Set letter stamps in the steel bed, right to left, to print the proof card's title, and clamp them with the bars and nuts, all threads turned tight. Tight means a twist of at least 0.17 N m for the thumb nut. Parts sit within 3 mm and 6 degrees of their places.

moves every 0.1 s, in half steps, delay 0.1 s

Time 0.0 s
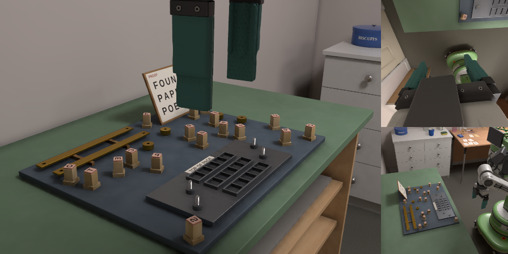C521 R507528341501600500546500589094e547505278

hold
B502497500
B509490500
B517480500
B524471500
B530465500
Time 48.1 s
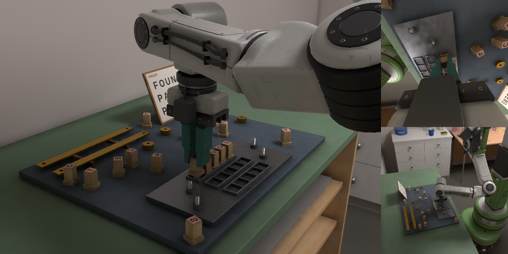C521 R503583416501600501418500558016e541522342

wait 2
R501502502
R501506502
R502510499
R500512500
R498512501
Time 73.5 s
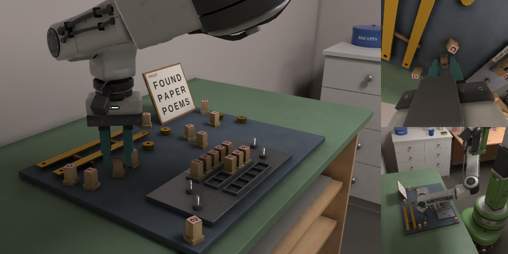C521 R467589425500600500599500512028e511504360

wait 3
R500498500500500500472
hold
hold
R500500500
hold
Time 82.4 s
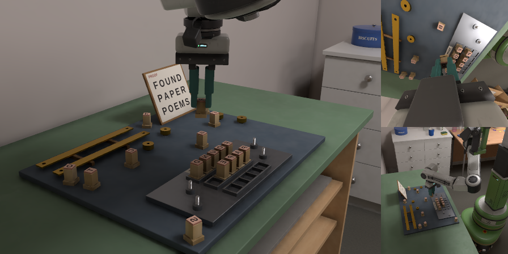C521 R506564437500600499599500489016e511500357

R524506385500566500500
R522536399498560501500
R514572431498540501500
R506594465500520500500
R501584487500508500500
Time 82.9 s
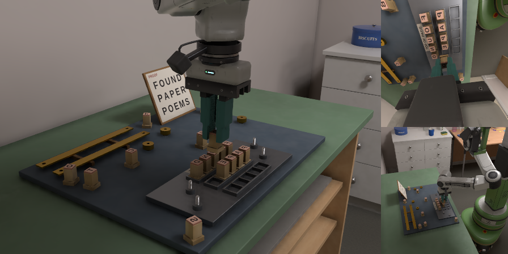C521 R511573412500600499583500444016e530491334

R500556496
R501526502
hold
hold
hold
R500500500
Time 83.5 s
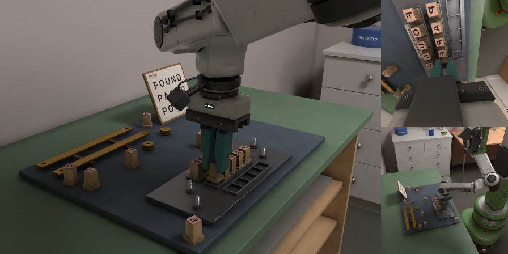C521 R511583411500600499582500442016e532498335

R499504498
R499508498
R500510500
R501510502
R500512500
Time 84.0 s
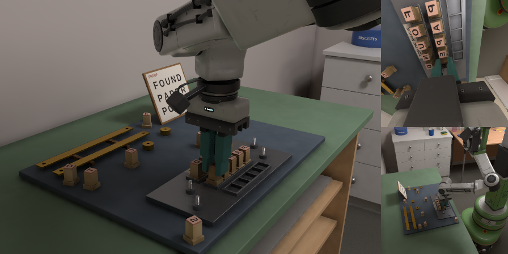C521 R511585411499600499582500442016e532499335

hold
hold
hold
hold
R500500500500500500510
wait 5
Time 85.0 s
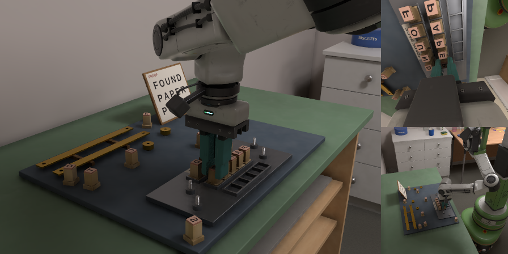C521 R511586411500600499582500442021e532500336

hold
hold
R500492500
R500476500
R498450505500496500500
R495420513498490501500
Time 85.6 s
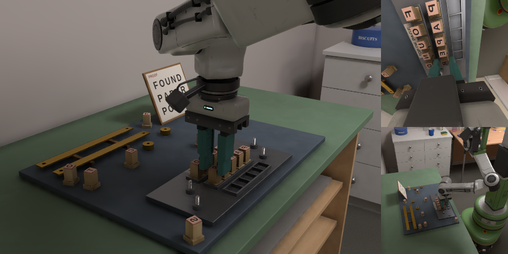C521 R511583411500600499582500442026e532498335

R482416529494474502500
R464434559491452504500
R449464583486434504500e408520594
R445488594484422503500e405530617
R444506598484418503500
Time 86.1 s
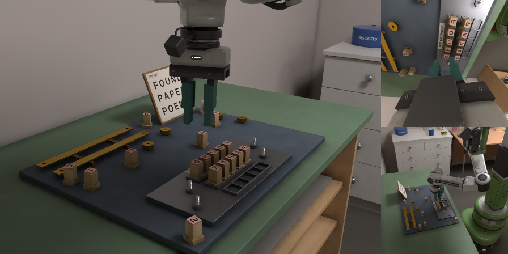C521 R502567425499600491598499479026e518495346

R445514600483418501500
R446520597483420496500
R448522596485420496500
R449524598486420493500e470524626
R448526601487420490500e477516628
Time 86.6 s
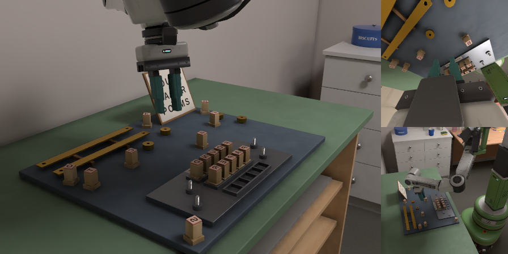C521 R488571451513597479586499551026e502506380

R448528601489420490500
R449528598492422491500
R453528592493428490500
R457528582496436491500
R460526574498444490500
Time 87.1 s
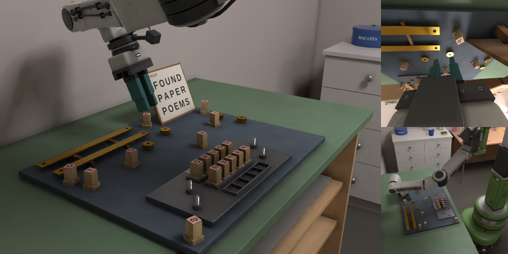C521 R476578477538592486533500594026e499509414

R469526555499458494500
R478524536501474497500
R485516515503486501500
R493506505
hold
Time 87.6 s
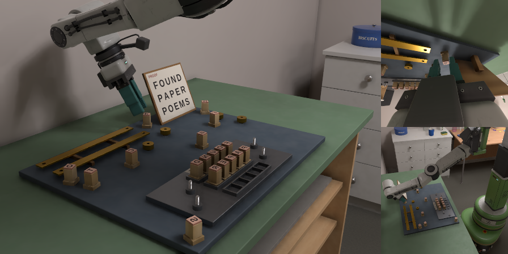C521 R471584487545589497506500600026e503508435

hold
R505510502500500500500
R512520503500498500500
R516526502
R513524499
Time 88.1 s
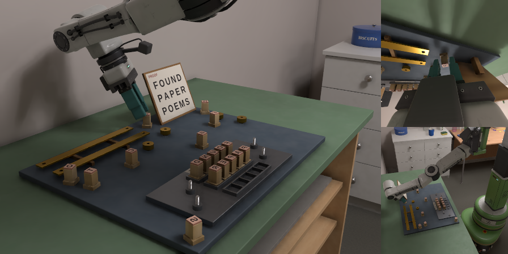C521 R472587488544590498505500600026e503509435

R507516501
hold
hold
hold
R501498497500500500474
hold
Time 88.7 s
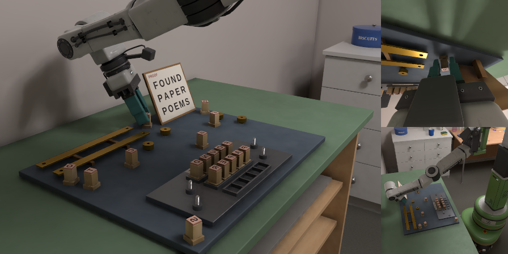C521 R473590488544590498505500600026e504511434

R500500500
hold
hold
hold
R497494499
R494482501
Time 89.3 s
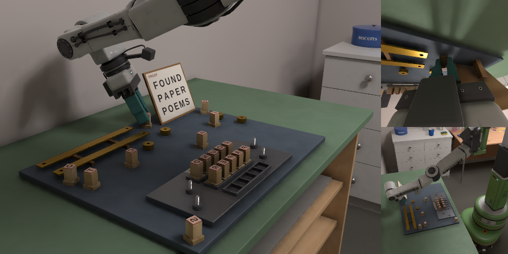C521 R473590488544590498505500600016e504511434

R489470500
R488464498
R502460488500512500500
R530456468500530500500e479496437
R554458448500548500500
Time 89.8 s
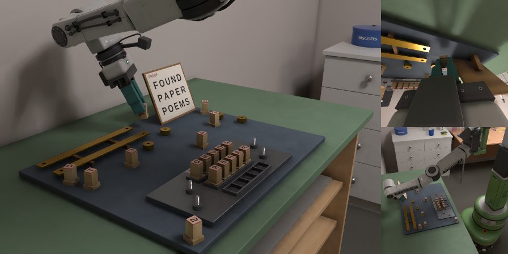C521 R472582487544590497508500600016e502509432

R574466429499566498500
R583474421499576498500e491500413
R586480417497580499500e483468420
R587482414497582499500e477444432
R587484414497584497500e480440439
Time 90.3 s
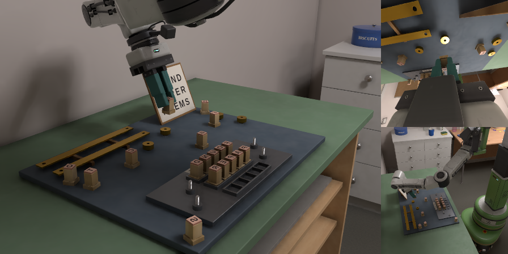C521 R490574469533590473562500578016e498507408

R587484414498582496500e488454446
R585486420499582498500e489446459
R585488420497582499500e488440472
R583492421497582499500e491450480
R584498422499582498500e496468485
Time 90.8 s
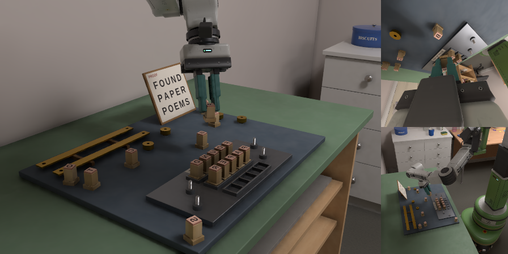C521 R512570447506590457599501514016e494492395

R583506425499582498500e497480497
R575522433497576499500
R558550449499558498500
R540564467499538498500e509550507
R520558485500518500500e510548498
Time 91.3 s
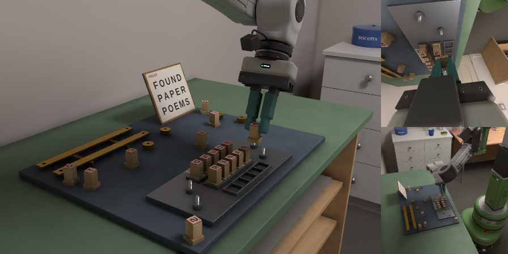C521 R531576429477590462586500449016e493490395

R507538495
R500518500
hold
hold
R500500500
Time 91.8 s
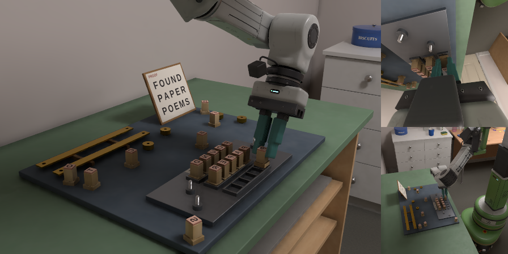C521 R534585427474590464582500442016e495497395

R500502500
R501506502
R501510502
R500512500
R501510497
R502506499
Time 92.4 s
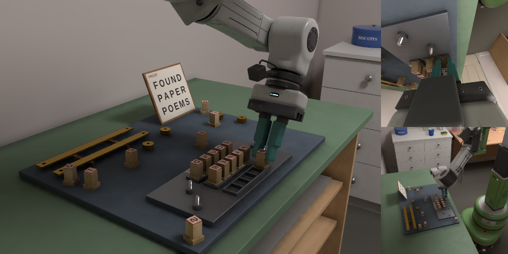C521 R534587427474590464582500442016e496498395

hold
hold
R502504499500500500512
hold
hold
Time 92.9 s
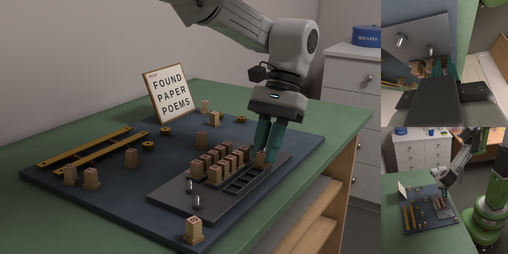C521 R534587427474589464582500442016e496499396

R502504499501500497500
hold
hold
Re505510487
Re515530465
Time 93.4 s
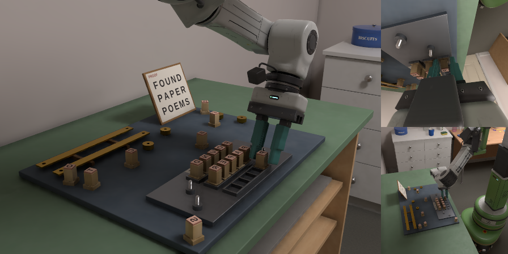C521 R534587427475590464582500442028e496499395

Re525546452
Re531550450
R500498500e532546453
R500484500e519522472
R500468500e497488497
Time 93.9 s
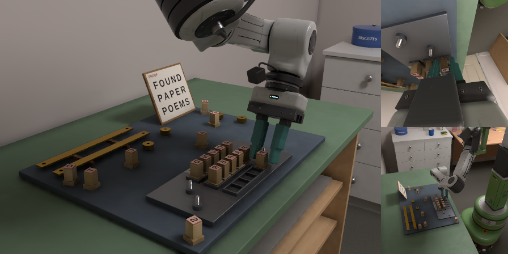C521 R534587427475590464582499442028e502509384

R497438499e483462505
R494410501501502502500
R480396498502508499500
R461398495505516496500
R431424493508526492500
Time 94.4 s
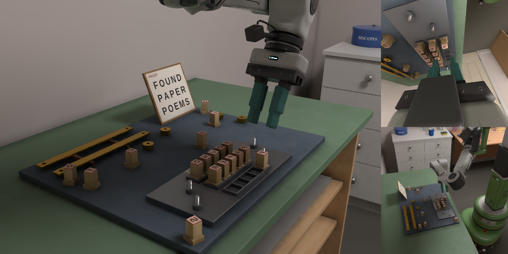C521 R531567427474590466579500439028e499499382

R405456491509534492500e528424392
R389486489510540489500e558476373
R384504489510542489500e567504382
R384516489510544489500e559504414
R386524488510544487500e552522438
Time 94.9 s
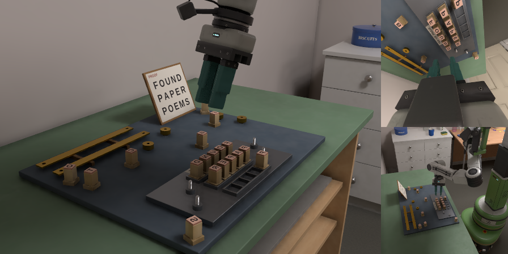C521 R505560425475595483555499416028e507485356

R388530487507542486500e535522461
R388534487507540486500e516510482
R388534487505542487500e499504503
R390536487504542485500
R392540488503540486500
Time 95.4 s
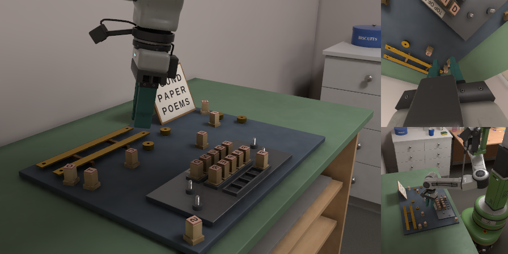C521 R475568421485599496519499402028e514488348

R394542487503540486500
R399544487501538487500
R408544488499536487500
R433540492499526492500
R463534496500514496500
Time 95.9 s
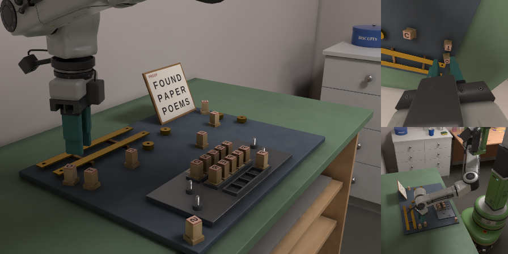C521 R450579418498600500485500401028e507494360

R487522499
hold
hold
hold
hold
hold
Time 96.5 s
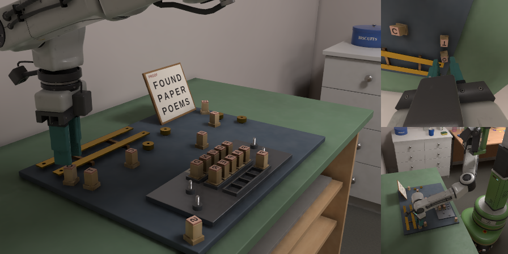C521 R447582417500600500482500402028e505497364

R500512500500502500500
R501524502
R501530502
R500526500
R500516500
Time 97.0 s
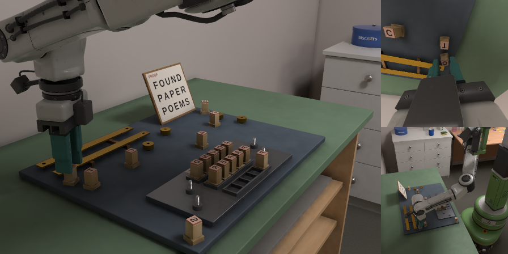C521 R447587417500600500481500402028e506500366

hold
hold
hold
R500500500498500501472
hold
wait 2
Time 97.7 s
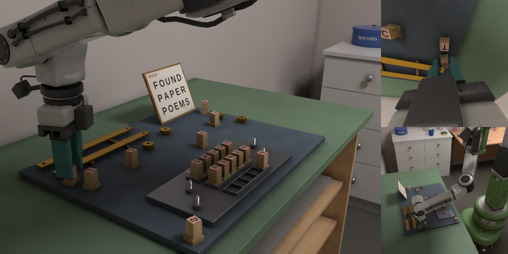C521 R447589418499600500481500402028e506501367

hold
hold
hold
hold
R502488499e497488497
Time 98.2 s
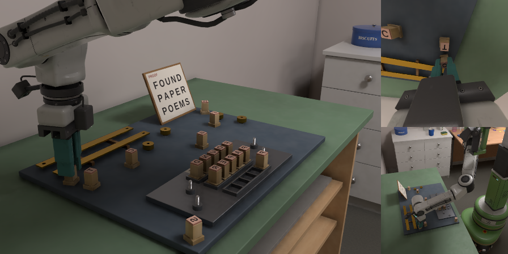C521 R447589417499600500481500402016e506501367

R502470499e498478490
R517448499502494499500e502468475
R545428503502482499500
R578428504500470500500
R605446505499460498500
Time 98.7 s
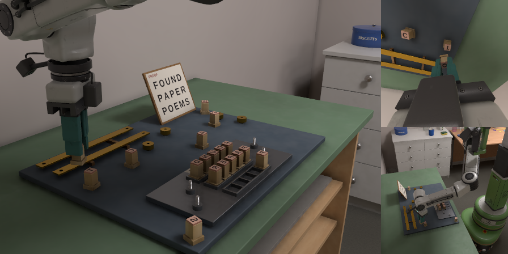C521 R453576418499600500489500401016e507494361

R622466506501452497500e539482440
R629476507501450497500e539492448
R631484507501448497500e539502455
R632490508501448497500e536506463
R631494507499448498500e536516467
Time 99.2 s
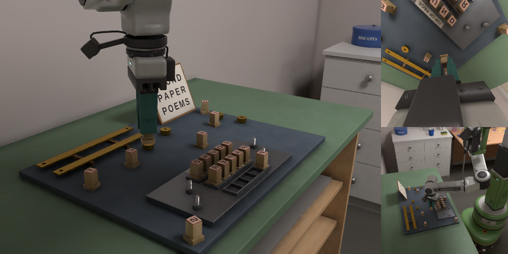C521 R485569419499600500533500406016e516490346

R631496507499448498500e535526474
R632504508501450497500
R630510509501450497500
R616530507499454498500
R594556505499462498500
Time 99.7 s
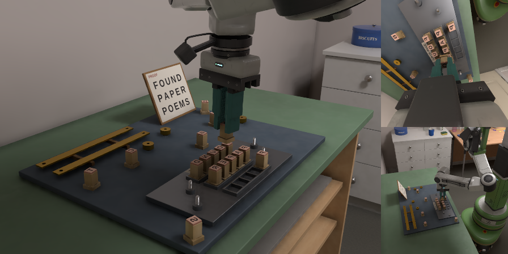C521 R519570421499600500572501430016e526498339

R563566504499474498500
R529556501
R509538501500498500500
hold
R500504500
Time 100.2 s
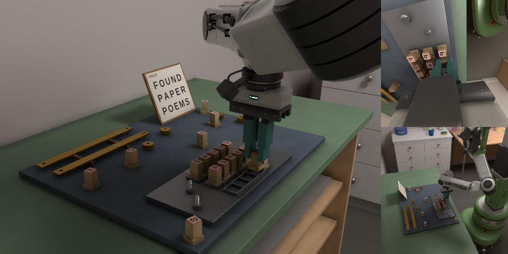C521 R530583421500600499581500442016e533510340

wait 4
R497502499
R497506499
R500510500
R502510499
R502510499
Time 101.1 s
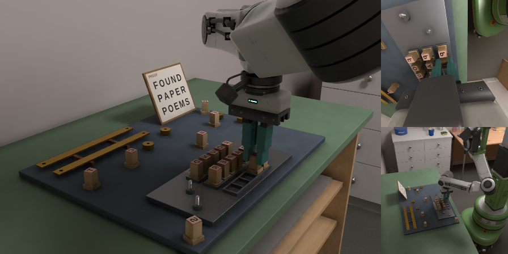C521 R530585421500600499581500442016e533511340

hold
hold
R502502499500500500512
hold
hold
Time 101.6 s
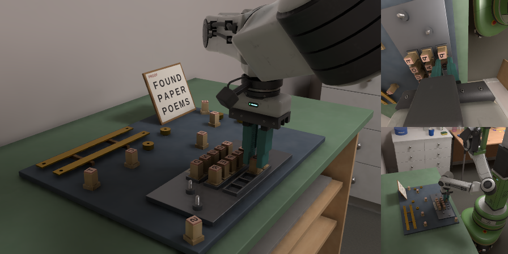C521 R530586421499600500581501442016e534511340

hold
hold
hold
R500496500
R500482500
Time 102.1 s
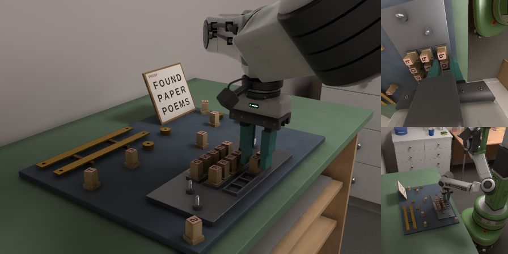C521 R530586421499600499581500442028e534511340

R500464504
R495440519
R491428541
R484444574500502500500
R477472604499504498500
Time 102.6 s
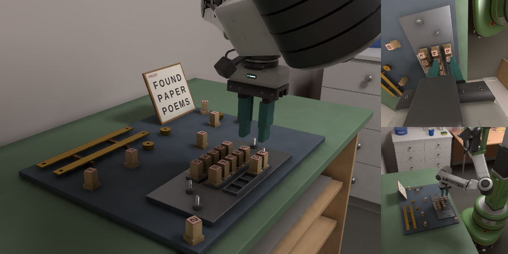C521 R528573427499600500581500442028e528508343

R475496618499504498500
R473506620500504500500
R473512620
R475518620501502502500
R475522618501504502500
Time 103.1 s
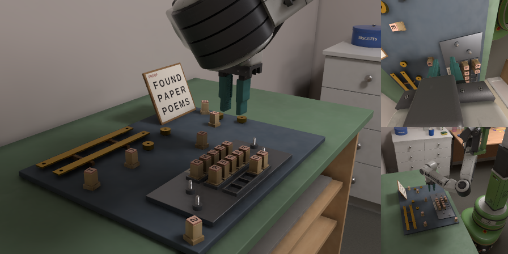C521 R522573458500600499580499439028e510516373

R474522616
R473524614503504501500
R475526604
R482528573
R490526542501502502500
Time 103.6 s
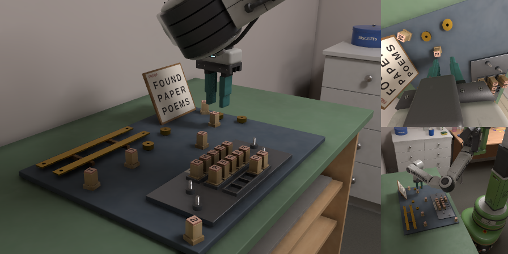C521 R516579487500600499578499437028e504519403

R495516518
hold
R497500499
hold
R500502500
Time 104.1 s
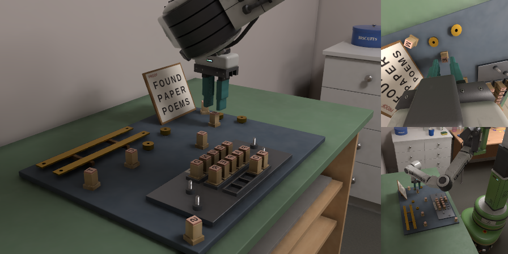C521 R515582490500600499577500436028e504520408

R500510500
R499522498
R499528498
R500528500
R500516500
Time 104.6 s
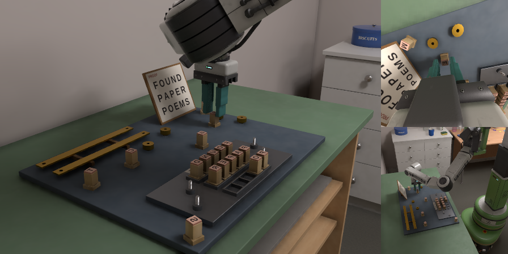C521 R515587490499600499577500436028e506522408

hold
R500500500
hold
hold
hold
R500498500500500500472
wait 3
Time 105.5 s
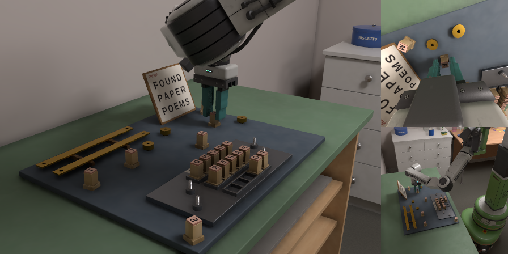C521 R515589490500600499577500436026e506523408

hold
hold
R501490497
R500472496
R504452479500498500500
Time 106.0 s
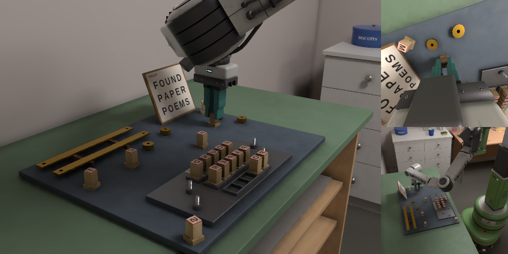C521 R515588490500600499577500436016e506523408

R509436446
R514432416500498500500
R516440395499498498500e500476400
R520452385499496498500
R520458380
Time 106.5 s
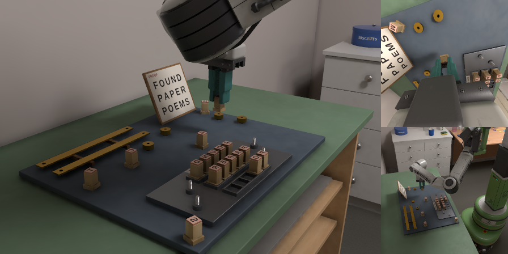C521 R517573474499600500578501438016e505518392

R522462379497496499500
R519466378
R520472376497498499500
R520478376499496498500
R520496380499496498500
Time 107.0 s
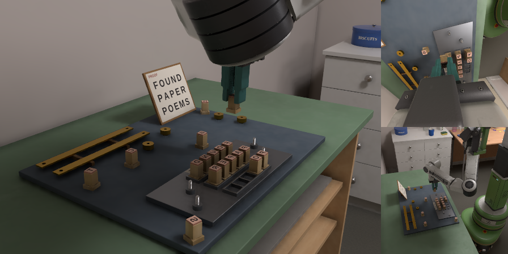C521 R522563442499600500580501440016e515512360

R518522385
R515556409498498501500
R509588444
R504592474
R501570491
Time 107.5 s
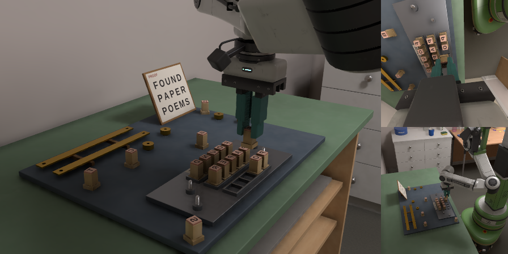C521 R526573417499600499581500442016e538508335

R502538499
R501516502
R500502500
hold
hold
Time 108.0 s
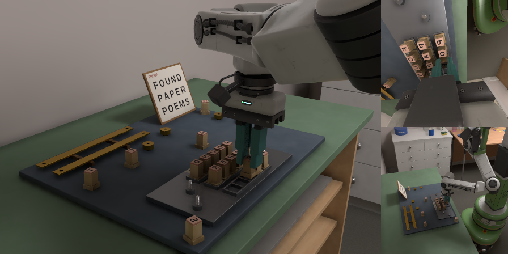C521 R526583416499600499581500442016e541511335

R500500500
R500502500
R500508500
R500510500
R500510500
R502510499
